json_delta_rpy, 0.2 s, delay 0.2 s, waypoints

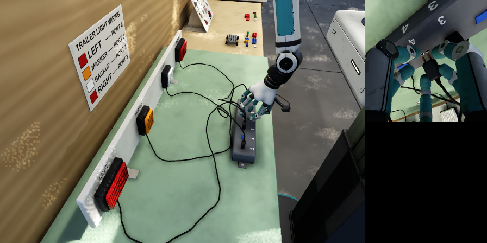R 316 -144 85, 34 0 -94, 94 0 34, 39, tips 0 -27 146, 25 -8 146, 17 22 147, -17 22 147, -26 -8 147. Base. Camera 414 631 705, 16 -72 -67, -98 -22 0

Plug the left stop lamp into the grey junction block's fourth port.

{"arm": {"position": {"x": 0.9, "y": -0.2, "z": -1.6}, "grip": 0.15, "thumb": {"thumb_x": 0.0, "thumb_y": -0.2, "thumb_z": 0.6}, "index": {"index_x": 0.2, "index_y": 0.1, "index_z": 0.9}, "middle": {"middle_x": -20.0, "middle_y": -3.0, "middle_z": -7.0}, "ring": {"ring_x": 18.0, "ring_y": -3.8, "ring_z": -6.6}, "little": {"little_x": 0.3, "little_y": -0.6, "little_z": 0.5}}, "base": {"forward": 0.0, "left": -0.3, "turn_left": 0.0}}
